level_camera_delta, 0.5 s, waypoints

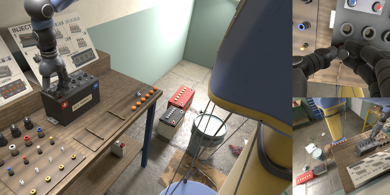R -338 558 723, 0 100 2, 43 -2 90, 8, tips 0 -17 177, 15 14 178, -15 13 178. Base. Camera 1565, 5 61 79, 100 -9 0

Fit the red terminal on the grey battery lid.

R500501500500500500510t500496500i500506500m500506500 B500500500
